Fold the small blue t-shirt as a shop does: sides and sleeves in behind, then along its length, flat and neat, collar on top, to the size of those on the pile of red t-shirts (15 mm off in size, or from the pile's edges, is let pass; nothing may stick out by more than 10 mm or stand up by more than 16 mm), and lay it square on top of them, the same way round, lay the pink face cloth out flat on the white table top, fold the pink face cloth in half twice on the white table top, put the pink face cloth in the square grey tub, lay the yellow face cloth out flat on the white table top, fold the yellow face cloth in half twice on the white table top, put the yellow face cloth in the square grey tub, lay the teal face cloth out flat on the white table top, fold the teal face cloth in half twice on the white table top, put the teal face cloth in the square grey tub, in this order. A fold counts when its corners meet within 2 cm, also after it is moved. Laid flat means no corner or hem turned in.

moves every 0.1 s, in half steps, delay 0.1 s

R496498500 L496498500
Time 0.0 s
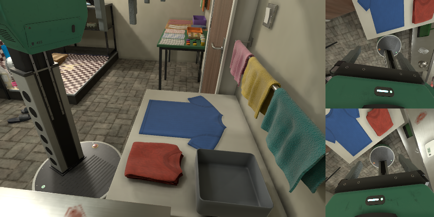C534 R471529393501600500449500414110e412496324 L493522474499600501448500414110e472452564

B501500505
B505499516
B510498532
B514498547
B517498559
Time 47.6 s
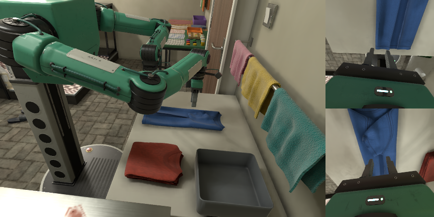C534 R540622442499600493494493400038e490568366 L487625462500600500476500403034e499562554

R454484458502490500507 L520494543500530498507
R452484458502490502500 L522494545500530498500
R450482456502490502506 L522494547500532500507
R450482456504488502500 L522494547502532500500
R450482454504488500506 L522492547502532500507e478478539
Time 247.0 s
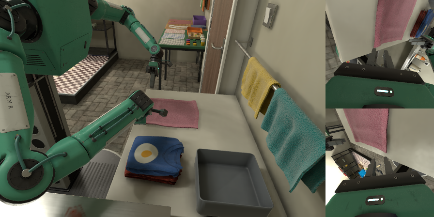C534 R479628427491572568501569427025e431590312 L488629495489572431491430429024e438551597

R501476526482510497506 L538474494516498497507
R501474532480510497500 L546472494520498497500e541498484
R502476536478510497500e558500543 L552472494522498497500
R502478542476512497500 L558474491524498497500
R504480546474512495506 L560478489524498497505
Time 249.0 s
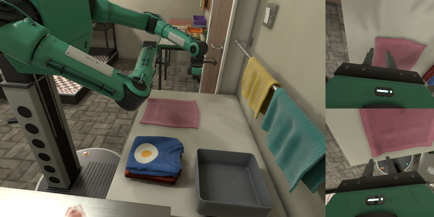C534 R487626483499600494489494401037e475582395 L546627481498599489489489401036e487556557

hold
hold
hold
hold
hold
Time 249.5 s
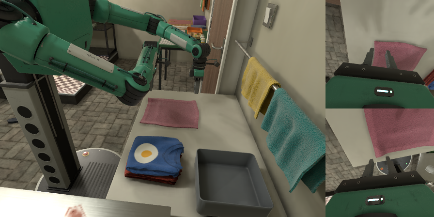C534 R488627486499600491489491401037e475582399 L548628480499600491489491401036e488556554

R496508500 L496508500
R494518500 L494518500
R492526500 L494526502
R492530500 L494532502
R494536500 L494536502
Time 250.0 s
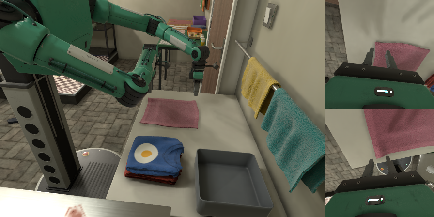C534 R487631487499600491489491401037e474583400 L548631481499600491489491401036e488558554

R494538500 L494538500
R494536498 L496536500
R496532498500498500500e496506502 L496534498
R498528498 L498528498
R500522498 L498522500
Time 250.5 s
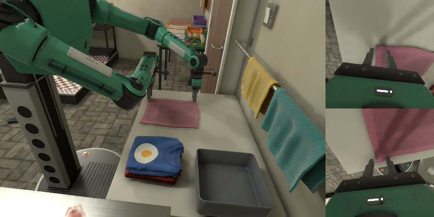C534 R486640487499600491490491401037e472587400 L547641481499600491489491401036e487563553

R498512498 L498510500
hold
L498498498
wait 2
R498502498 L498500498
R498504498 L498502498
hold
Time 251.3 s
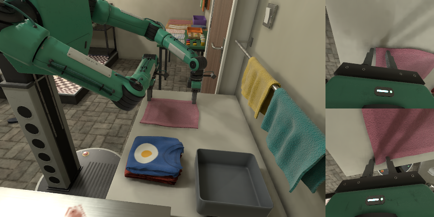C534 R486643487499600491490491401036e471587400 L547645481499600491489491401036e487564552

hold
R498504496500500500495 L498502496500500500495
R498504494500500500490 L498502494500500500490e508496492
R496504490 L498502492
R498504490500500502494 L498502492500500500495
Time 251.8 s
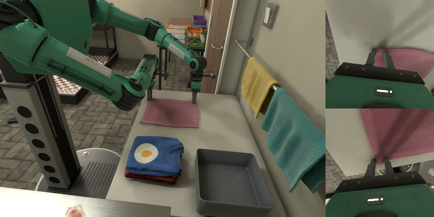C534 R486644487500600491490491401026e471587400 L547645481499600491489491401026e487564552

R498504490 L498502492
R498504492500502500495 L496502492502500502494
R498504490 L496502492
R498506490500500500496 L496504494500500500497
R498504490 L496504494
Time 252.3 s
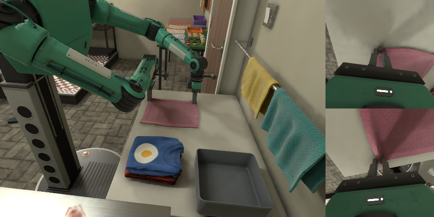C534 R486644485499600491489491401012e471588398 L547645479499600491489491401012e488564550

R498506492500500502494 L496504494500500500494
R498506490500500502494 L498504492502500500494
R498506490 L498504494
hold
hold
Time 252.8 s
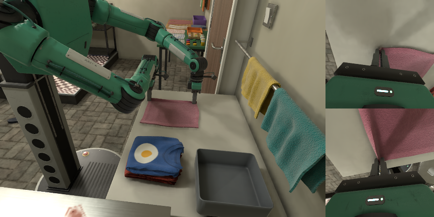C534 R486643484499600491490491401005e471588397 L547645478499600491489491401005e488564550

R496506494500500500490 L496504498500500500490
hold
hold
R498506496
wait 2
R498498496502502502500 L498496498502500502500
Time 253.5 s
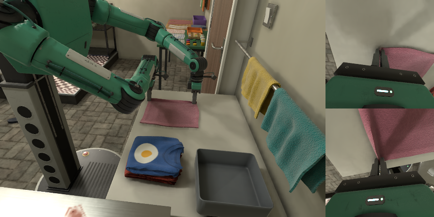C534 R486643484499600492490492401005e471588396 L547645478500600491489491401004e488564550

R498488494504502500500 L498486496506500500500
R498478492508500500500 L498478494508500500500
R496470490510500500500 L496470492510500500500
R495468488510500500500 L495466486510498500500
R497468486510500500500 L495466482512500497500
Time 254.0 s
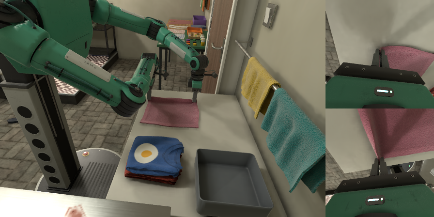C534 R485639482499600497489497401005e472588392 L547640477499600497489497401004e490562548

R497468480512500499500e508494460 L497466478512500497500
R497466474514500497500 L497466474512500499500
R497466468514500497500 L494468466514500499500
R494468462514500499500 L494468462514500497500
R494472458514500499500 L492470456514500497500
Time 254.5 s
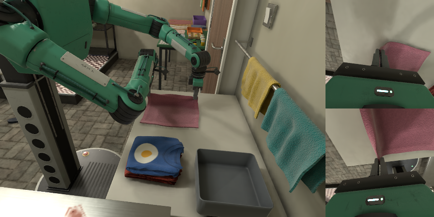C534 R485631476501600508490508401005e473588381 L546632470501600508490508401004e494558542

R494476454514500499500 L494472452516500499500
R494480448514500499500 L494478446516500499500e525486433
R493484444514500499500 L493484444516500499500e523486429
R491490444516500499500 L491488442516500497500
R491492444516500497500 L491492440516500497500
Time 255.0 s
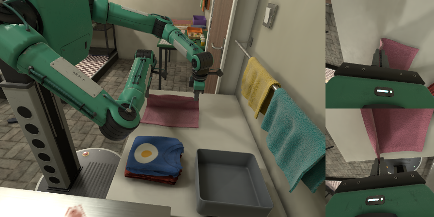C534 R484625463502598521490521403005e470589363 L545626457502598521490522403004e500554527

R491498444514500497500 L491498442516500497500
R491504444514500499500 L493502444514500497500
R494510448516500499500 L494508446514500497500
R494514452516502499500e457502428 L492512450514500497500
R494518456514500497500 L492518456514500497500
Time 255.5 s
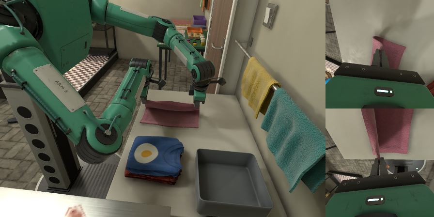C534 R482626449503594534490535407005e460592343 L543627442504594534490534407004e502555507

R494522462514500497500 L494520462514500497500
R495524468514500499500 L495522468514500499500
R495524472512500499500 L495522472514502499500
R495524478512500497500 L497524478512500497500
R497524484512500497500 L497524484510500498500
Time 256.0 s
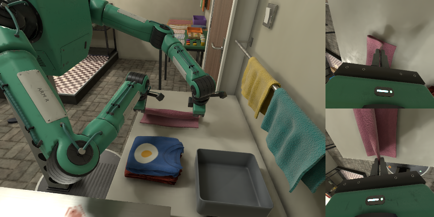C534 R481632439504589545491546411005e449593328 L542633432505589546490546412004e500558489

R498524490510500500500 L498522490510500498500
R498522494510500500500 L498522494510502498500
R498520496508500498500 L498520498508500498500
R498516500508500498500 L498514498506500500500
R498510502 L498506500504500500500
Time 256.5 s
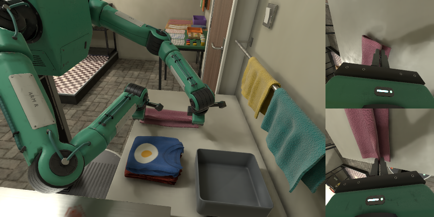C534 R481639437505585553492553416005e441594323 L542640430506585553492553416004e496562479

hold
hold
hold
hold
hold
R498498506 L498500506
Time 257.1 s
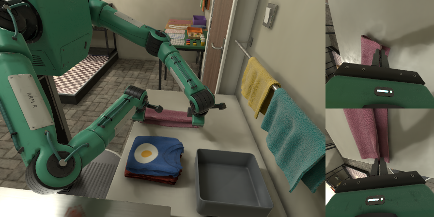C534 R481640437506584554492554416005e440595322 L542640430506584554491554416004e495562477

hold
hold
hold
R498496498500500500510 L498496498500500500510
R496494496500500500520 L498494496500500500520
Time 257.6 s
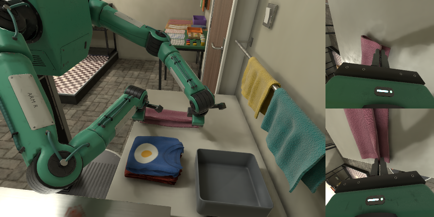C534 R481640437506584554492554416005e440595323 L542641430506584554491554416004e496563477

R498494494 L496494494e499490484
R498494492 L496494494e497492486
R498496492494500500500 L498494492494500500500
R498498492488500503500 L498496490488500501500
R498498492486500503500 L498498492486500501500
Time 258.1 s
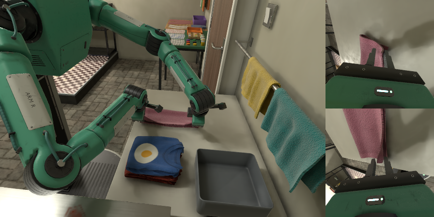C534 R480639435505585552491552415025e440594321 L542640428505585552491552415024e496561476

R498498492486500501500 L498498494486500503500
R498498496
R498498500496500500500 L498498498496500500500
hold
hold
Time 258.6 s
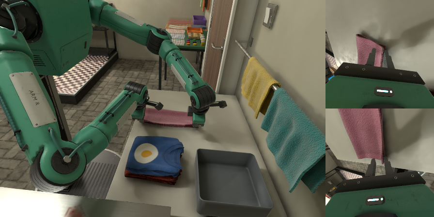C534 R480638433505589545491545411025e442593323 L542640426504589545491545411024e497561479

R498500500494500500500 L498498502494500500500
R498500498488500501500 L498500500488500501500
R498502498484500503500 L498502498484500501500
R498502496482500503500 L496502494482500501500
R498502490480500501500 L496500492480500503500
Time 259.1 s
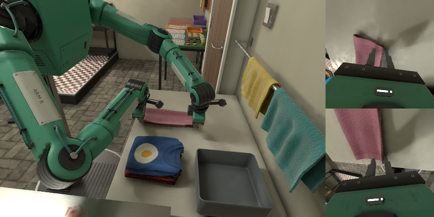C534 R480639433503593537490537408025e445592325 L541640425504593537490537408024e498562483

R497500488478500501500 L495500488478500503500
R495502486478500503500e529488517 L497502488478500501500
R495502484478500503500 L497502484478500501500
R497502478478500501500 L497502480478500503500
R495502474478500501500 L495500474478500503500
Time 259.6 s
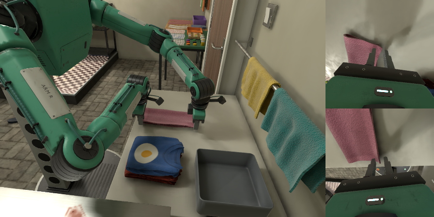C534 R480640429502598519490519402025e452590329 L541641422502598519490519402024e498564491

R497498476482500503500 L495498476482500501500
R497492482488500503500 L495492482488500501500
R497478488494500500500 L495478486494500500500e504488498
R496462490 L498460490
R498450494 L498448494
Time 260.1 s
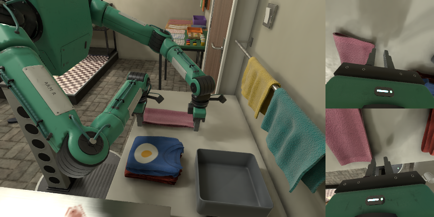C534 R479637423501600507489507401025e455588330 L540638416501600507490507401024e498564494

R498448498 L498448498
R498466500 L498466500
hold
R498498502 L498498502
hold
R500498500498498500500 L498498502500502500500
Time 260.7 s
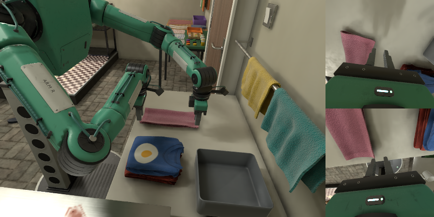C534 R479629423501600507489507401025e457585329 L540630415501600507490507401024e500560495

R502494498498494500500 L498494510498506500500
R506490494498488500500 L501490520498512500500
R510486492498482500500 L501486530498518500500
R514484489498478500500 L502486534498522502504
R516484489498474498500 L504486536498526502500
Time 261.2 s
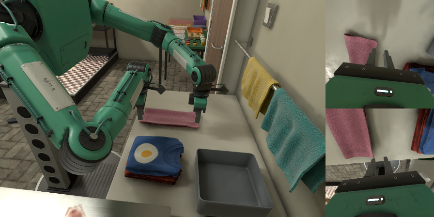C534 R480628421500600506496506400025e458583329 L541629418501600506484506402024e501559499

R520484489498472498505 L504484538498528502500
R524484489498470500500 L502484540498530500500e504486542
R526482491498468500500e520470497 L502484544496532500505e504484544
R530484493498466498500e522468499 L502484542496534502500
R534484492496466498504 L504484540496534502500
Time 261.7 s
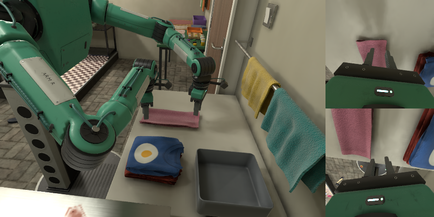C534 R486623418499600504524504403030e462577327 L542625429501600503457504410033e502556510

R538486494496464498500 L502488538498536502500
R542488494498462498500 L502492538498538502500
R542494496498460500500 L502496534498538502500
R544496496498460500500 L501496528498540502500
R548496498498462500500 L501498526498540504500
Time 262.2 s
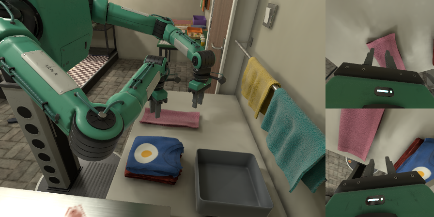C534 R497621416499600501555501416034e467570328 L543623439500600500429500429033e501555521

R552498500500462502500 L501498526498538504500
R554500504502462502500 L501500526498538504500
R556502507504462502500 L499500524498538504500e499494512
R559504511502462502500 L499502520498538504500e500492508
R563504513502464504500 L499502520500536502500
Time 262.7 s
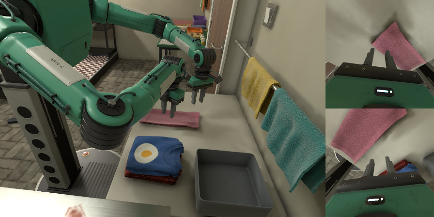C534 R511621417497600501580503441034e472566333 L544623445496600499409496459033e500554526

R563506515502466504500 L499502518500534502500
R561506517502466502500 L499502514500532504500
R559508517502468500500 L498504510498530504500
R555508518502472502500 L498506508498528502500
R551508516502474502500 L498506508500526502500
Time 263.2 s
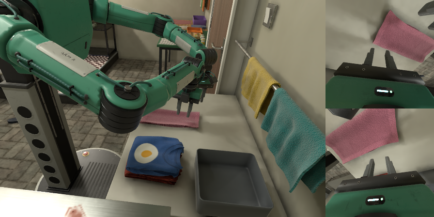C534 R528623421493600501595507469034e478563343 L544624449493600500401493489033e500553528

R547508516502476502507 L496506506500524502507
R541508512500480500500 L496506502500520502500
R533506511500484500500e516490541 L496504502500516502500
R518502507 L498502500500510500500
hold
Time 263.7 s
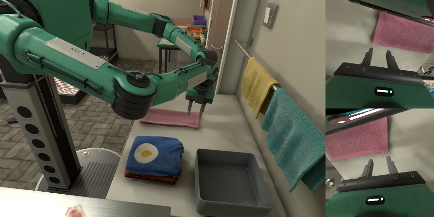C534 R539625424491600500599509487041e483562355 L544626451491600501401491508040e500554528

hold
R498498498
hold
hold
hold
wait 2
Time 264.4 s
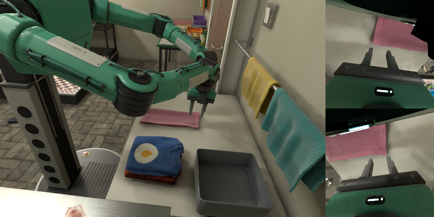C534 R541626425491600501599509489041e483561356 L544627451491600501401491510040e500554528

R498498496 L496496498
hold
hold
hold
R498504500 L502506500
R500514500 L506514500
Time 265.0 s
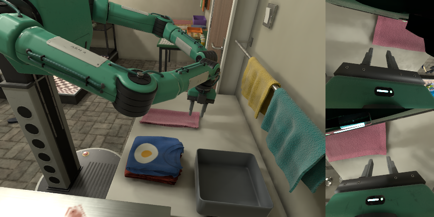C534 R541626425491600501599509489041e483561355 L544626450491600501401491510040e500554528

R504522502 L508522498500500502500
R504526502500498502500 L508526498
R504530502 L508530500
R502532502 L506532500500500500500
R500534500 L502532500
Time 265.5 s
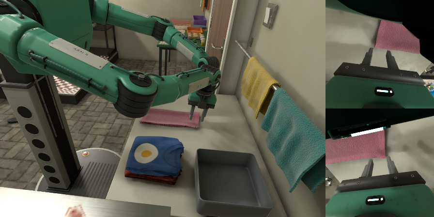C534 R543633425490599501599510490041e483564358 L547634450490600501401490510040e500557524

R498534498 L500534500500500502500
R498532498 L500532500e499512482
R498528500 L500528500
R496524500 L498522500
R496518500 L498518500
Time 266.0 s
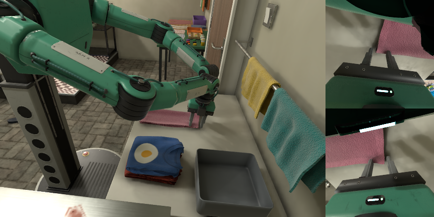C534 R543641425490599500599510490041e482568361 L547642450489599501401489510040e499561521

L498510500
hold
L498500500
hold
R498502500500502500500
hold
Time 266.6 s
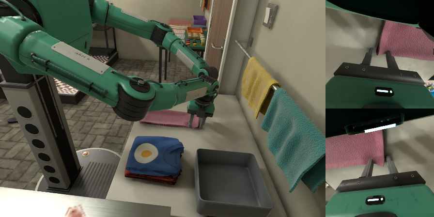C534 R543643425490599501599510490041e482569362 L547644450489599501401489510040e499562520

R498502498500500500500
L498502500
hold
hold
hold
R496504500500500504495 L496500500500500500496
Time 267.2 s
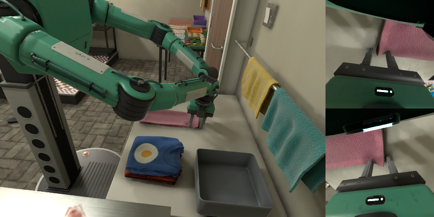C534 R543643425489599501599511490041e482569362 L547645450489599501401489510040e499562520

R494504500500500508491 L494500500500500502491
R492504500500500510500 L494502500500500504500
R490504498500500508493 L494502500500500504494
R488504499500500506500 L492500500
R488504501500500504495 L492500500500500502496
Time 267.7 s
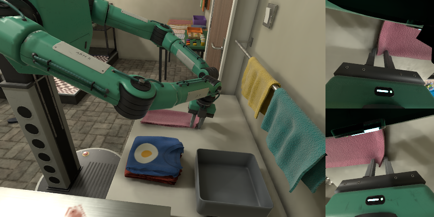C534 R542643425484599501598516490026e482569364 L546645450487599501401487511025e499563520

R488504501500500506500 L490500500
R490504500500500508495 L490500500502500504494
R488504501500500508500 L492500502502500504500
R490504500500500506496 L492500500500500504497
R488504501 L492500500
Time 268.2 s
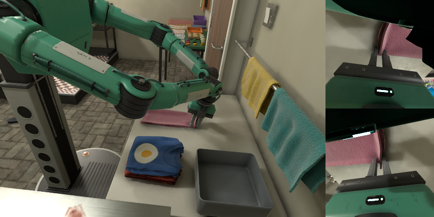C534 R541643425479598502597521490016e482570365 L545644450484599502402484511015e499563520

R490502498500500502494 L492500502500500502493
R490502498500500500494 L492500502500500500493
R490504498 L492500500500498500495
L494500500502498500495
hold
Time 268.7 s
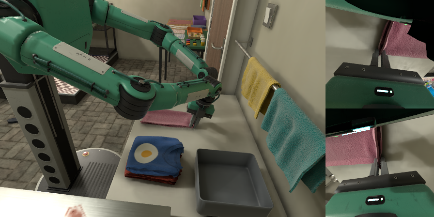C534 R539643425478597502597522490008e482570364 L543644450483599501402483510008e498563521

hold
hold
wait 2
R494494498500500498500e504492498 L498492500500502496500
R494486498498500494500 L496482500500502494500
R494478498498500490500 L494474500498500492500
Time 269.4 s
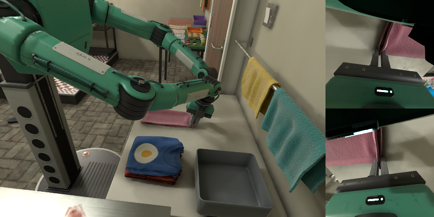C534 R539643426478597502597522490007e482570363 L543644451483599502402483510008e498563521

R492472500500500490500 L490470500498500490500
R488468501500500490490 L488468501500500490500
R484468501499500488500 L484468501500500490500
R480468501499500486500 L480468501499500488500
R476466503499500486500 L474468501499500488500
